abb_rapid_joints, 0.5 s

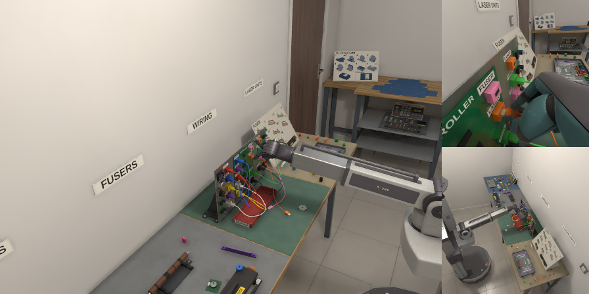R joints 3 99 203 -47 -71 119, 841 -172 1072, 66 -15 -74, -22 -98 0, 0, tips 15 37 121, 16 64 122, 7 32 70, -8 29 64, -17 31 57. Torso joints 601. Base. Camera 397 1299 1964, 35 -81 -47, -93 -37 -6
MoveAbsJ [2.7,99.1,202.8,-46.6,-70.9,119.4], vmax, fine, tool0;
g_MoveTo 0.0;
Set_thumb [15.2,37.2,120.9];
Set_index [15.9,63.5,122.5];
Set_middle [6.9,32.5,69.5];
Set_ring [-7.7,29.0,63.9];
Set_little [-17.1,30.9,56.5];
Set_torso [601.4];
Set_base [0.0,0.0,0.0];

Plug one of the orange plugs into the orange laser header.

MoveAbsJ [2.7,99.0,202.2,-47.1,-70.1,117.1], vmax, fine, tool0;
Set_thumb [18.9,55.0,113.0];
Set_index [19.6,42.2,116.3];
Set_middle [6.9,32.5,69.7];
Set_ring [-8.0,29.1,62.8];
Set_little [-16.1,31.0,56.9];
